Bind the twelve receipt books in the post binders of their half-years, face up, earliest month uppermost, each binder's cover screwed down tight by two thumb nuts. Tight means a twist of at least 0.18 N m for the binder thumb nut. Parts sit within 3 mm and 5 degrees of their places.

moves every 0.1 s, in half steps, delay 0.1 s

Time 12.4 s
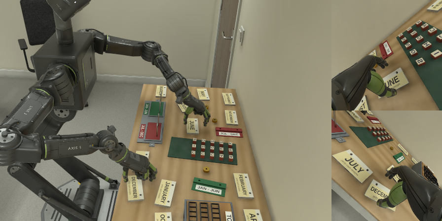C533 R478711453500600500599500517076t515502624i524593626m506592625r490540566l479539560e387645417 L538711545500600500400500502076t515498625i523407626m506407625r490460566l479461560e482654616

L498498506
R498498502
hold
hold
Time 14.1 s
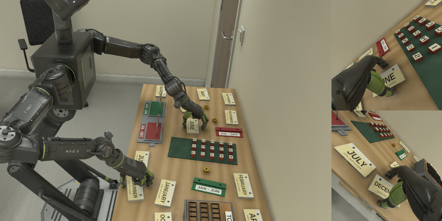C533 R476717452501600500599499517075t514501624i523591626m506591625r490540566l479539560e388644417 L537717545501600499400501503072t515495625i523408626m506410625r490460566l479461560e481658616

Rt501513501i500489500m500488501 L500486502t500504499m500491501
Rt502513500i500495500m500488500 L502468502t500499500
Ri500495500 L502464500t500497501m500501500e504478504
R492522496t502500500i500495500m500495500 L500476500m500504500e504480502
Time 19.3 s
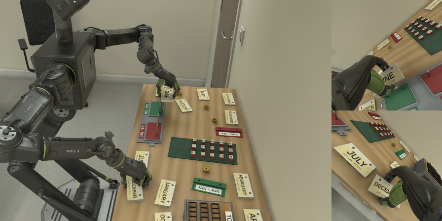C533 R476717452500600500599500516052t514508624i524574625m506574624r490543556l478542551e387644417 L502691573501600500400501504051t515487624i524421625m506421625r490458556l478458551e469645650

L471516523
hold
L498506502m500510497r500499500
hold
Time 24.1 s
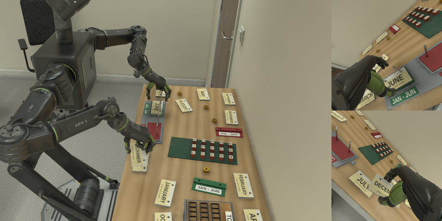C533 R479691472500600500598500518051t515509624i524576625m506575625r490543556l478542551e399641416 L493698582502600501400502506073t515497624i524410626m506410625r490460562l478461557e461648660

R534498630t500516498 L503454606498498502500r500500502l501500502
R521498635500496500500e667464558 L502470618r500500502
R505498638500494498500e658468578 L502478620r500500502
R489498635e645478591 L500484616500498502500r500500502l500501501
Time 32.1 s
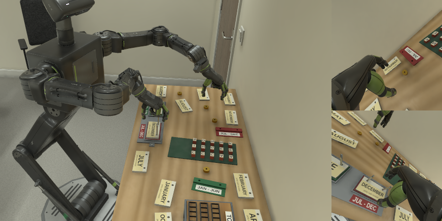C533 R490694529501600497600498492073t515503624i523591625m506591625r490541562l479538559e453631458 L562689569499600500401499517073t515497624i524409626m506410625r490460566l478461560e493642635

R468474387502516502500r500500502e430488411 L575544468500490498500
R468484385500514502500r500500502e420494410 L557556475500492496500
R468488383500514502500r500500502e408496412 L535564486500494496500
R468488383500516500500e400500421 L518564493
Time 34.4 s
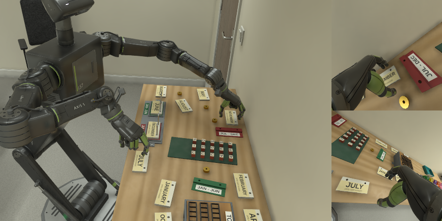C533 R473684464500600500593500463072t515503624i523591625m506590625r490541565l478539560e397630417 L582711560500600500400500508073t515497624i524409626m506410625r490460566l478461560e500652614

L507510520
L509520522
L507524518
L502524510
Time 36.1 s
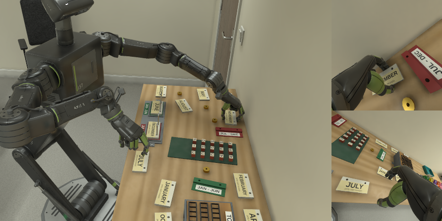C533 R473684464500600500593500463072t515503624i523591625m506590625r490541565l478539560e397630417 L584717564500600500400500508052t515487624i524420626m506419625r490460564l479461558e500655614

L498486502i500509499m500509499r500500497
L496468502r500500497l500500498
L492436498r500500497l500500498
L484410497
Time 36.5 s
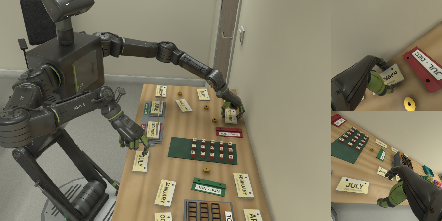C533 R473684464499600500593501463072t515503624i523591625m506590625r490541565l478539560e397630417 L584713564500600500400500508051t515487624i524421626m507420626r490460561l479461555e500654615

L465402488t500485498r500499497l500499498
L443410479e497456528
L418434470
L398458463500498502500r499499499l500499498
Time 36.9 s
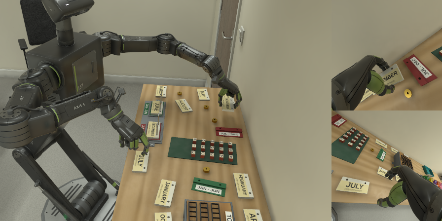C533 R473684464500600500593500463072t515503624i523591625m506590625r490541565l478539560e397630417 L575694561501600500400501508051t514487624i524421626m507420626r490459558l479460553e499646620

L386478456
L382492454
L380500454t501485498r500499499l500499499
L380500454e504498490
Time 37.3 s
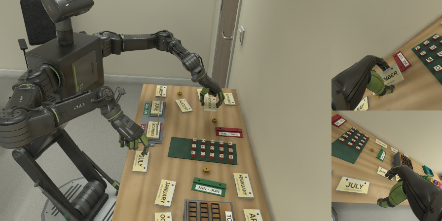C533 R473684464500600500593500463072t515503624i523591625m506590625r490541565l478539560e397630417 L552690552501600500400501507051t514487624i524421626m507420626r490458557l478459551e498644626

L378500452e509498474
L378500452500498502500e512502465
L378502452e516504449
L380498452
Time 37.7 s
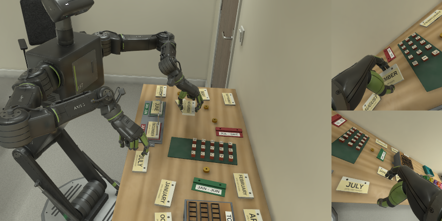C533 R473685464499600500593501463072t515503624i523591625m506590625r490541565l478539560e397630417 L526690542501600500400501506051t514487624i524421626m507420626r490458556l478458551e499644622

L380500454
L382502456e514496415
L390504459e512468409
Re500502500 L404506465e508448412
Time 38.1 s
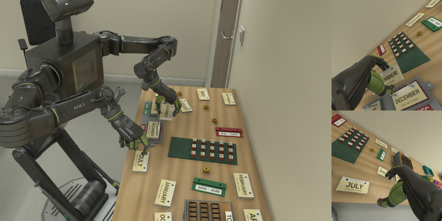C533 R473684464500600500593500463072t515503624i523591625m506590625r490541565l478539560e397630417 L501690532500600500400500506051t514487624i524421626m507420626r490458556l478458551e502644608

L431512475502498502500e503456430
L459512486e500470456
L482510497e499484480
L494504502
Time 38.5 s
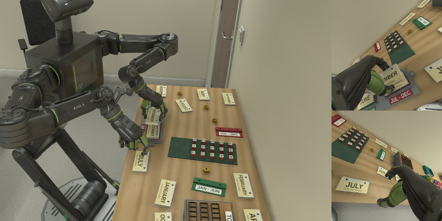C533 R473685464500600500593500463072t515503624i523591625m506590625r490541565l478539560e397630417 L489693527500600500400500505051t514487624i524421626m507420626r490458556l478458551e503635593

hold
hold
hold
hold
hold
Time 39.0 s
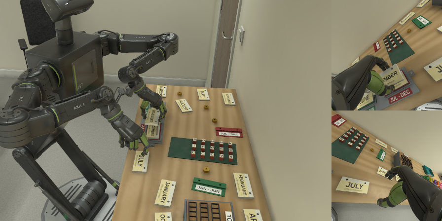C533 R473684464500600500593500463072t515503624i523591625m506590625r490541565l478539560e397630417 L488693527500600500400500505051t514487624i524421626m507420626r490458556l478458551e503635592

L500500502
hold
Lt502485498i499508499m500508498r500499500
hold
hold
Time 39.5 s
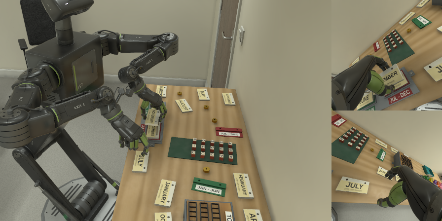C533 R473684464500600500593500463072t515503624i523591625m506590625r490541565l478539560e397630417 L489694527500600500400500505051t514487624i524421626m507420626r490457556l478458551e503635592

L500500508502498498500e502494504
L503504514504496498500e500486502
L505506516504496498500e498484500
L505506516504496498500e498484498
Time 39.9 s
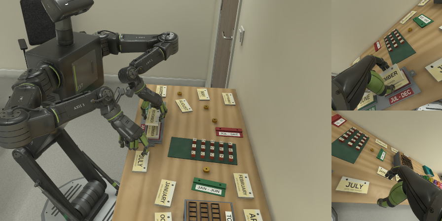C533 R473684464500600500593500463072t515503624i523591625m506590625r490541565l478539560e397630417 L489694528500600502400500504051t515487624i524421625m507421625r490457556l478458551e503634592

L503512512
L500514504502498500500
L500510502
hold
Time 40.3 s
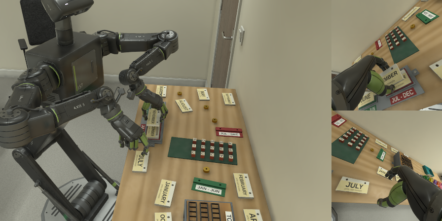C533 R473684464500600500593500463072t515503624i523591625m506590625r490541565l478539560e397630417 L490697530501600504400501502051t515487624i524421625m507421625r490457556l478458551e503632592

hold
hold
L498510502
L498522502
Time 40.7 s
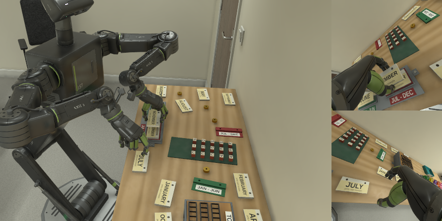C533 R473684464500600500593500463072t515503624i523591625m506590625r490541565l478539560e397630417 L490698530501600504400501501051t515487624i524421625m507421625r490457556l478458551e503633592

L498536502
L500544502
L498546504
L498542504e500520494
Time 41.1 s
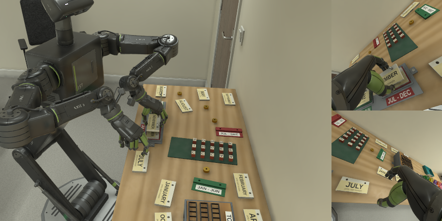C533 R473684464500600500593500463072t515503624i523591625m506590625r490541565l478539560e397630417 L490705530501600504400501501051t515487624i524421625m507421625r490457556l478458551e503638591

L498530502t500484498
L500518502
hold
hold
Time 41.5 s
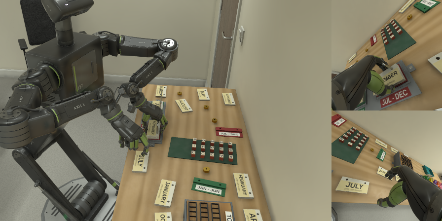C533 R473684464500600500593500463072t515503624i523591625m506590625r490541565l478539560e397630417 L490712530501600504400501501051t515487624i524422625m507421625r490457556l478458551e503641590

L498502502
hold
R500498502t500494500i500506500m500506500 Lt500488499i499505500m500505499
R506498492500498500500 Lt500496500i500502500m500502500
R513500475500494498500t500495500m500505500 Lt500501500i500499500m500499500
R524502451500488498500 L498500502t500503500i500497500m500497500
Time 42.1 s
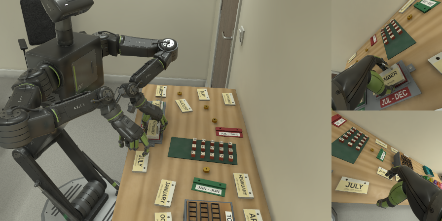C533 R473684463500600500593500463082t515499624i523595625m507595626r490541565l478539560e397630417 L490712530501600504400501501052t515488624i524421626m507420625r490457556l478458551e503641590

R535504428500484500500e466504494 L498496502t500505500i500495500m500495500
R544506412500480500500 L498486502t500510500i500489500m500490500r500502503l500502504
R549506403498478498500 L500472504t500507500i500491500r500503504l500501503
R549506397498478498500 L502448508498504500500i500495500r500502507l501502505
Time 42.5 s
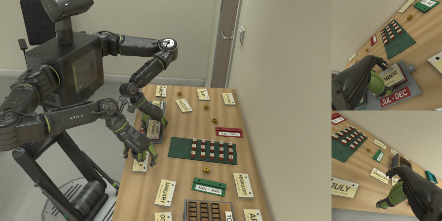C533 R480686449499600501597501474085t515497624i523596625m507596626r490541565l478539560e391632416 L490711530501600504400501501064t514494624i524415626m507415625r490457557l478459551e503641590

R549506397498478498500 L509426512498508500500t501500500m499499500l501501502
R551506399498478498500 L519414523498516500500r500501503l500500502
R549506399498478498500 L528414535498526500500r500500502l500500502e490440589
R546504408498480498500 L536426544496536502500r500500502e480450617
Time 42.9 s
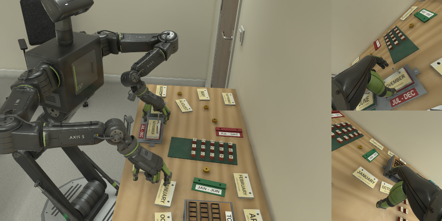C533 R491688426499600501600501490085t515497624i523596625m507596626r490541565l478539560e393634416 L492697532501600503400501508073t515497624i524410626m506410625r490460563l478460556e503632598

R540504418498482498500 L542442550496540504500r500500502
R529500443498486498500 L536462542496532502500l500500502
R516502463498492498500 L523480529496522500500r500500501
R505500482 L509492514498512500500
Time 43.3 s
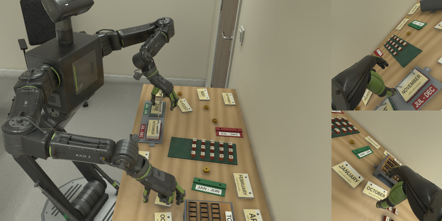C533 R500689410500600501600500504085t515497624i523596625m507596626r490541565l478539560e402636418 L500685541500600500405500533072t515497624i524410626m506410625r490460565l478460558e498626622

hold
L498498502l501501501
hold
hold
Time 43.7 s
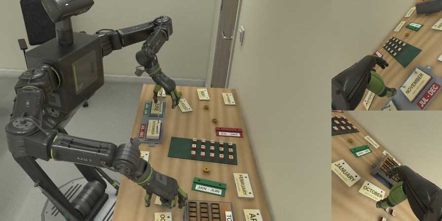C533 R501689407501600500600499505085t515497624i523596625m507596626r490541565l478539560e403637418 L502684542500600500407500538072t515497624i524410626m506410625r490460566l478461559e496626627

hold
R500496504
R500496506
Re504490502 L500500502
hold
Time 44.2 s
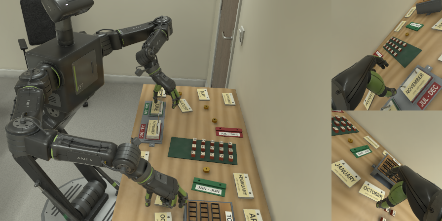C533 R501689407500600500600499505085t515497624i523596625m507596626r490541565l478539560e403637418 L502684542500600500407500537072t515497624i524410626m506410625r490460566l479461560e496626627

hold
hold
R488506505500498500500 L509498514500498500500
R478516509 L523500525500496500500
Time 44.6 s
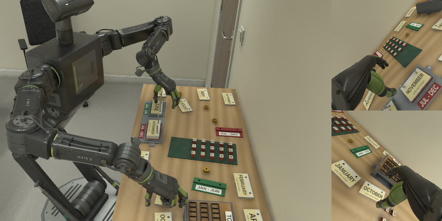C533 R501689408501600500600499505085t515497624i523596625m507596626r490541565l478539560e403636418 L502684543500600500407500537072t515497624i524410626m506410625r490460566l479461560e496626627

R478542509 L544502546500494500500
R482564509498498502500 L565504565500492500500
R488574507 L580506578500490500500e459514570
R494568504500500500500 L586506582500488500500e459512564
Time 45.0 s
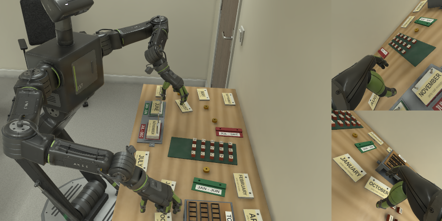C533 R497700409500600500600500507085t515497624i523596625m507596626r490541565l478539560e400639417 L513685553500600500405500533072t515497624i524410626m506410625r490460566l479461560e491629637

R498552502 L586504582500488500500e463516554
R498536502 L586504584500488500500e466514544
R498518502 L586504584500488498500e472512533
L586504582500488498500e479510523
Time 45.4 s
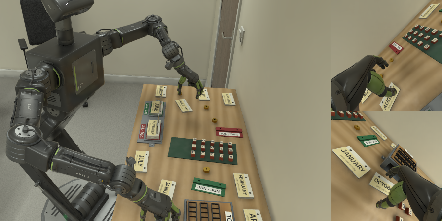C533 R497711409500600500600500506085t515497624i523596625m507596626r490541565l478539560e401643418 L532687571499600500403499524072t515497624i524410626m506410625r490460566l479461560e483632649

L586504582500488498500e485508517
L586504582500488498500e492508508
L586504584500488498500e498504502
L586506582500488500500
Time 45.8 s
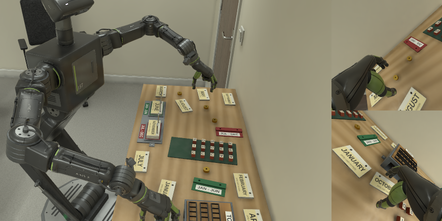C533 R497711409500600500600500506085t515497624i523596625m507596626r490541565l478539560e401644418 L551688588500600500401500516072t515497624i524410626m506410625r490460566l479461560e479634653

L586504582500488500500
L586506580500488498500
L580514576500488498500
L574524571502490498500
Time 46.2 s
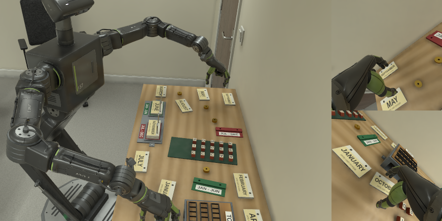C533 R497711409500600500600500506085t515497624i523596625m507596626r490541565l478539560e401644418 L570690606499600500400499507072t515497624i524410626m506410625r490460566l479461560e481634651

L561540557502492498500
L546554544500492498500e528516467
L529564529
R498498500 L517564517
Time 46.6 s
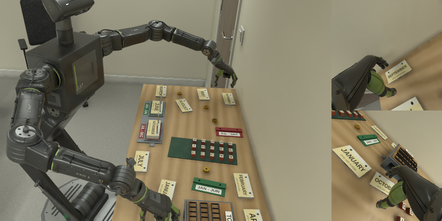C533 R497711409500600500600500506085t515497624i523596625m507596626r490541565l478539560e401644418 L582700618499600500400499501072t515497624i524410626m506410625r490460566l479461560e487638645

L504554508502498498500
L500538500
L498518498
hold
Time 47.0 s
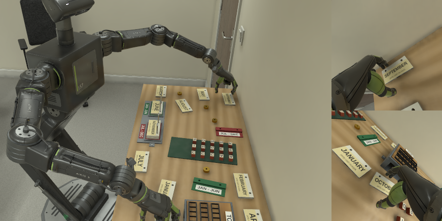C533 R497711409500600500600500506085t515497624i523596625m507596626r490541565l478539560e401644418 L584711619500600500400500500072t515497624i524410626m506410625r490460566l479461560e489642642

L498496500
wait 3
L496496498
R498498498
L496496498
hold
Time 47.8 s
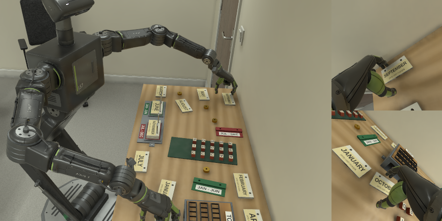C533 R497711409500600500600500506085t515497624i523596625m507596626r490541565l478539560e401644418 L584711619500600500400500500072t515497624i524410626m506410625r490460566l479461560e489642642

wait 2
Lt504497501i500497499m500499500
Lt529482500i501486497m500490500r500500505l500500501
Lt552456488i502467488m500468497r498491535l499500514
Lt551433469i502457478m499455490r494448553l492478540
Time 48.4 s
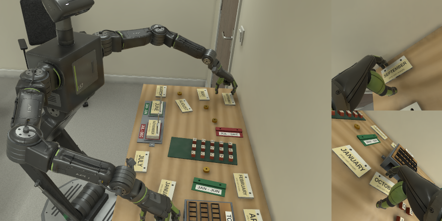C533 R497711409500600500600500506085t515497624i523596625m507596626r490541565l478539560e401644418 L584711619500600500400500500072t524493626i524405625m506407626r490460567l479461560e489642642

Lt520424455i501467480m498456482r492405531l483435536
Lt490440461m498469480r495412500l480422512
Lt480466478i501488490m498476482r499450482l485441487
L510492500498500498500t486487493i501494494m499482486
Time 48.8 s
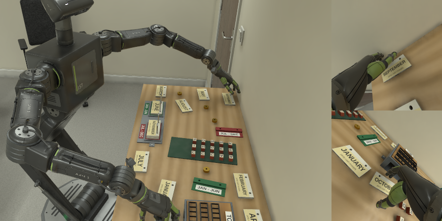C533 R497711409500600500600500506085t515497624i523596625m507596626r490541565l478539560e401644418 L582711619499600501400499500027t571410583i526369609m506367619r483375614l463404603e489642642

Lt494501504i501502501m498509503r501506504l498496495
Lt493511513i501513509m498564502r503549514l503522513
Lt486518516i502517511m499593468r506590489l514565509
Lt479519513m501575440r506584451l520578474
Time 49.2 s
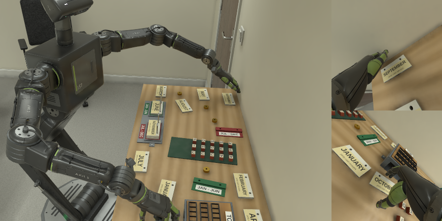C533 R497711409500600500600500506085t515497624i523596625m507596626r490541565l478539560e402644418 L583711619500600500400500500007t555402582i526373611m504385625r484380615l458386593e489642642

Lt482513506i502507504r504545440l515555453
Lt490504501i501506503l508517461
Lt498503501i501505503m500499493l503500486
Lt500503500i500504502r500500496l501499495
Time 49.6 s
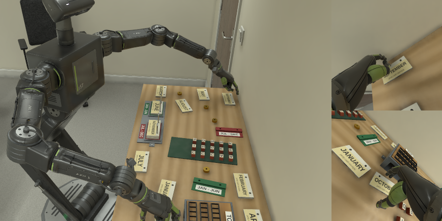C533 R497711409500600500600500506085t515497624i523596625m507596626r490541565l478539560e401644418 L584711618500600500400500500000t533419594i529386619m505460566r490463562l478464560e489642642

R504502502t500502500i500498500m500499500 L500504498l500499496
R512508505t500507501i500496501m500497500r500500499l501500499 L498514494l500500498
R514516505t500502500i500498500m500499500r500499501l501500500 L498522492l500500499
R512522505t500506501i500496501m500496500r500500499l500500499 L498526492
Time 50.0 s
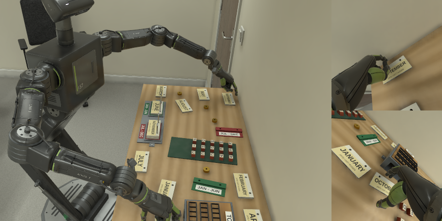C533 R498712409500600500600500506081t515499625i523594625m506595625r490541565l479539560e403644418 L584712618500600500400500500000t533422594i529390621m505459564r490463559l478462555e489643641

R506524504t500499500i500501500m500499500r500500501l500500501 L498526496500498500500
R500522504t500506500i500498500m500496500r500500499l500500499 L498520498t499500500
R496516500t500498500i500501500m500499500r500500501l500500501 L496514500
Rt500505500i500498500m500497500r500500499l500500499
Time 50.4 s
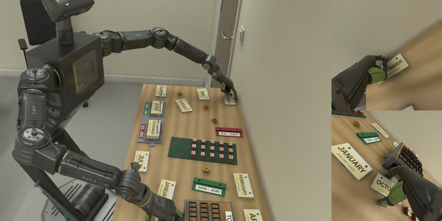C533 R501717410500600500600500506075t515502625i523593626m506592625r490540565l479539559e406647419 L584718617500600500400500499000t533422594i529390621m505459564r490463559l478463555e490645640

Rt501511500i500495500m500493500r500500497l501500497
Rt501513500i500493500
Rr500500497
Rt500513500i500495500m500493500r500500497l501500498 L494500498i499502501
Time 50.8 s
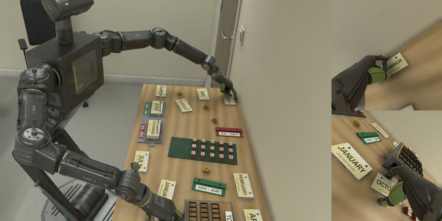C533 R500717410500600500600500506068t515505625i523588626m507588625r490540563l479539557e406647419 L584719617500600500400500499000t532422594i529389621m505459564r490463558l478463555e490646639

R498510500t500513499i500494500m500493499l500500498 L486496499
Rt500513499i500494500m500493499r500500497l500500498 L480494499
Rt501513498i500493499m500494499r500501497l500500498 L476496499i500503501
Rt501513498i500491499m500493499l500501498 L480496497
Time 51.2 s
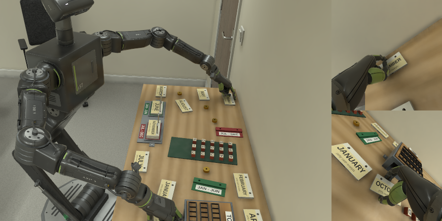C533 R501717410500600500600500506055t515513625i523584626m506582624r490540560l479539554e406647419 L582718617500600500400500499000t532422594i528389621m505459564r490463558l478463555e489645642

Rt501513498i500492499m500491499r500501498 L488498499
Rt501514499i500493500m500490499l500501499 Li500502501
Rr499501499l500501499
hold
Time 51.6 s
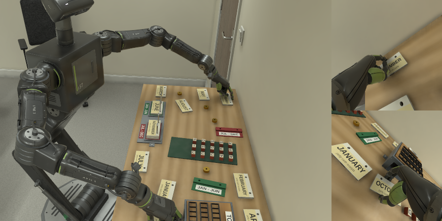C533 R501717410500600500600500506052t515514624i524580625m507580625r490541557l479540552e406647419 L579718617500600500400500499000t532422594i529390622m505459564r490463558l478463555e488645644

hold
R494500500r500501499l500501499
R494486500
R494456502 Li500501500
R496420504500500498500e490462492
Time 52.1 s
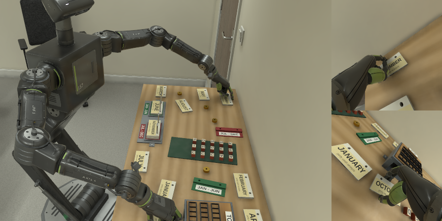C533 R500715410499600500600501506051t515514625i524580626m507580625r490542556l478542551e406647419 L580718617500600500400500499000t532422594i528391622m505459564r490463558l478463555e487645644

R497400518 Le502494496
R496398538 Li501501500
R495412562 Li501501500
R492438588500502502500
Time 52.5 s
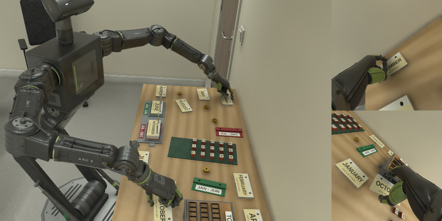C533 R500695415501600500600499506051t515514625i524580626m507580625r490542556l478542551e402637418 L579718617500600500400500499000t532422594i529391621m505459564r490463558l478463555e488644644

R489460609
R488480623502504500500
R488494629 Li500500501
R488498629502504500500
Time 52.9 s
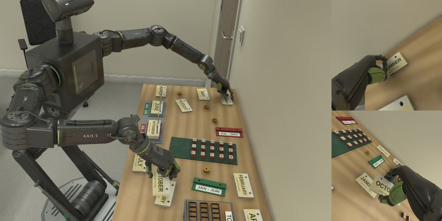C533 R498688439500600499600500504051t515514625i524580626m507580625r490542556l478542551e400632418 L579718617500600500400500499000t532422594i529391621m505459564r490463558l478463555e488644644

R488498629
R488498629502502500500e555486519 Li499499500
R488500629502504502500e565486525 L498498500
R488498627e574488532 Li500498499
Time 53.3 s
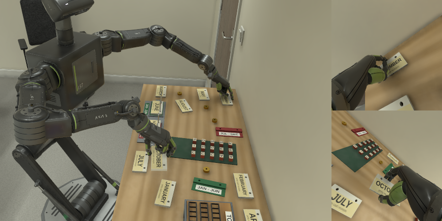C533 R496688466500600499600500502051t515514625i524580626m507580625r490542556l478542551e409630420 L579718617500600500400500499000t532422594i529390622m505459564r490463558l478463555e488644644

R488498629e580490540
R488498627500504500500e587490550
R486500627e591492562
R486498627502504500500e592494574
